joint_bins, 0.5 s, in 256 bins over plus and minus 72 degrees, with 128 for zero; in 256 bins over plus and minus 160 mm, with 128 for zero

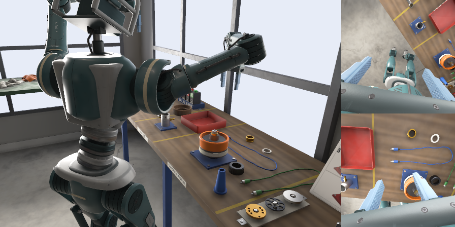R joints 129 54 -124 85 -67 91 -134, 489 -358 286, 0 1 -100, -35 -93 -1, 62. L joints 158 16 -129 71 -28 105 -140, 397 124 530, 0 0 -100, 0 -100 0, 110. Torso joints 441. Base. Camera -654 -576 568, 85 39 -35, 41 -91 0

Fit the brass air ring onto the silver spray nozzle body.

103 131 131 109 119 113 126 144 128 128 128 128 128 128 128 255 128 128 128 128
